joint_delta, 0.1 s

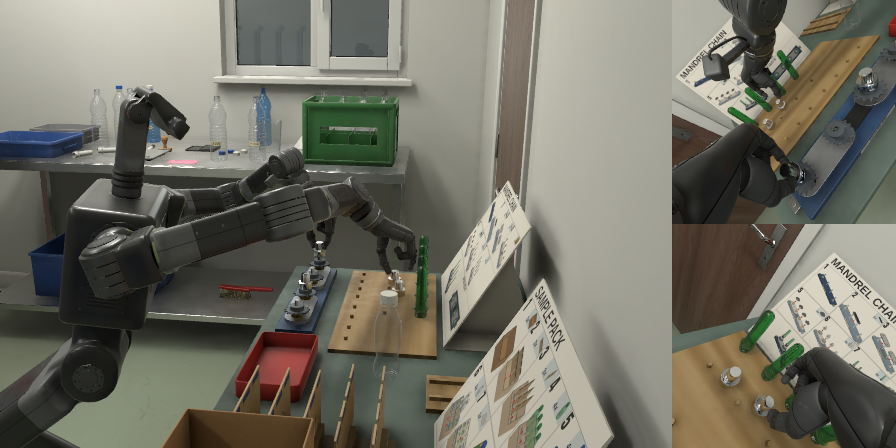R joints 118 5 -107 70 -110 61 -110, 663 51 929, 13 1 -99, 99 9 13, 24, tips 15 20 124, 15 74 126, 7 44 74, -10 40 66, -22 39 60. L joints 80 54 -46 117 78 -86 20, 488 197 947, 0 0 -100, -82 57 0, 6, tips 15 -32 124, 15 -62 125, 7 -45 63, -10 -42 56, -22 -42 51. Torso joints 178. Base. Camera 310 -1473 1475, 13 95 -27, 99 -13 1

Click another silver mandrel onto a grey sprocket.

R500500500500500500500499t501500500i500500500m500500500r500501499l500500500 L492503499503496506499494t502483494i503516494m500501501r500500501l500500500 B500500500
